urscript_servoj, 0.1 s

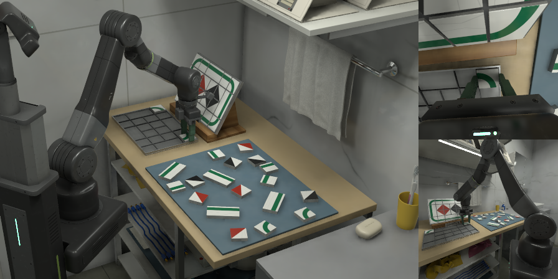R joints 10 42 83 0 54 26, 558 -151 24, 0 0 -100, -59 -81 0, 47. Torso joints 347. Base. Camera -1330 -1089 1215, 79 36 -50, 42 -91 2
servoj([0.1713, 0.7393, 1.4536, 0.0053, 0.9500, 0.4526])
rq_move(145)
set_torso([0.347])
set_base([0.000, 0.000, 0.0000])

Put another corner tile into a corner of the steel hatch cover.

servoj([0.1707, 0.7394, 1.4526, 0.0051, 0.9518, 0.4532])
rq_move(120)
